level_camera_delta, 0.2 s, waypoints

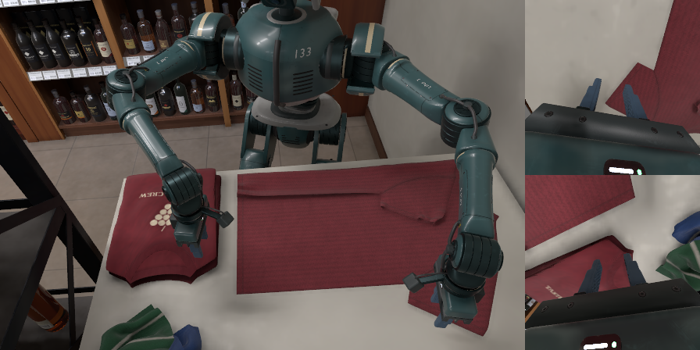R -193 773 501, 0 100 0, -12 0 -99, 40. L 306 773 327, -1 100 0, 15 0 99, 40. Base. Camera 1678, -4 73 68, 100 6 0

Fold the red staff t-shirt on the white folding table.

R500501500500502500500 L500502501500501499500 B500500500
